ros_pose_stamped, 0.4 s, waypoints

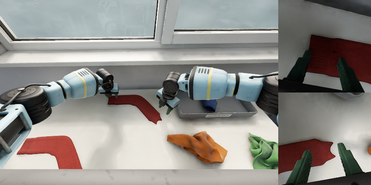R 509 -144 846, -1 0 -100, -80 -61 0, 48. L 641 184 802, 20 2 -98, 3 -100 -1, 49. Base. Head 0 48. Camera 155 0 1380, 67 0 -74, 0 -100 0
right_pose: {position: {x: 0.5090, y: -0.1439, z: 0.8458}, orientation: {x: -0.896, y: 0.444, z: 0.005, w: 0.000}}
right_gripper: {position: 0.0480}
left_pose: {position: {x: 0.6415, y: 0.1836, z: 0.8018}, orientation: {x: -0.995, y: -0.012, z: -0.101, w: 0.007}}
left_gripper: {position: 0.0494}
base: {forward: 0.0000, left: 0.0000, turn_left: 0.000}
head: {pan: 0.001, tilt: 0.837}

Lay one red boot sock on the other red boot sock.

right_pose: {position: {x: 0.4990, y: -0.1039, z: 0.8258}, orientation: {x: -0.896, y: 0.445, z: 0.005, w: 0.001}}
left_pose: {position: {x: 0.6415, y: 0.1856, z: 0.7958}, orientation: {x: -0.995, y: -0.008, z: -0.100, w: 0.002}}
left_gripper: {position: 0.0464}
base: {forward: 0.0000, left: -0.0001, turn_left: 0.000}
head: {pan: 0.000, tilt: 0.836}
